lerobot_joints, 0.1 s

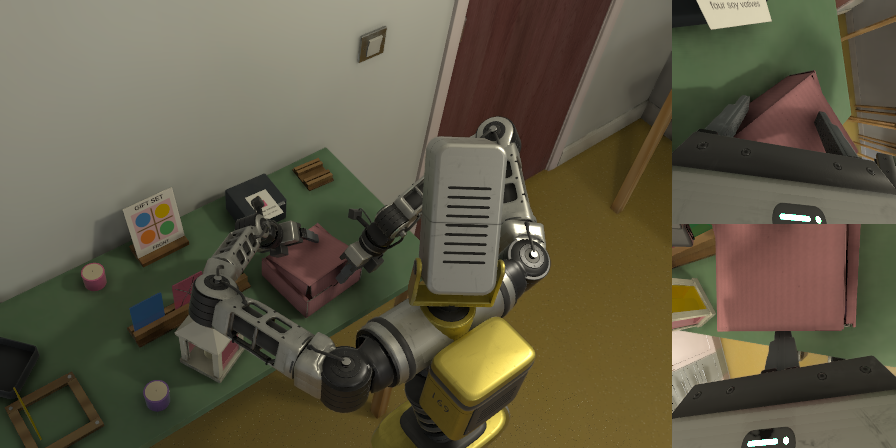R joints 106 35 -127 125 -110 35 89, 371 -46 88, 19 43 -88, 18 -90 -40, 0. L joints 87 22 -111 75 -52 37 -3, 524 -22 73, 6 -65 -76, -56 -65 51, 92. Torso joints 454. Base. Camera -432 717 1592, 48 -43 -76, -60 -80 7
{"right_j1.pos": 106.5, "right_j2.pos": 35.4, "right_j3.pos": -127.0, "right_j4.pos": 124.7, "right_j5.pos": -110.0, "right_j6.pos": 34.7, "right_j7.pos": 89.2, "right_grip.pos": 0, "left_j1.pos": 87.2, "left_j2.pos": 21.9, "left_j3.pos": -110.8, "left_j4.pos": 74.8, "left_j5.pos": -52.0, "left_j6.pos": 37.0, "left_j7.pos": -2.5, "left_grip.pos": 84, "t1.pos": 453.7, "forward.pos": 0.0, "left.pos": 0.0, "turn_left.pos": 0.0}

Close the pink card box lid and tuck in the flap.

{"right_j1.pos": 107.2, "right_j2.pos": 38.7, "right_j3.pos": -124.1, "right_j4.pos": 125.1, "right_j5.pos": -103.2, "right_j6.pos": 37.0, "right_j7.pos": 86.9, "right_grip.pos": 14, "left_j1.pos": 87.1, "left_j2.pos": 21.7, "left_j3.pos": -111.5, "left_j4.pos": 75.2, "left_j5.pos": -52.9, "left_j6.pos": 36.9, "left_j7.pos": -3.1, "left_grip.pos": 84, "t1.pos": 453.0, "forward.pos": 0.0, "left.pos": 0.0, "turn_left.pos": 0.0}
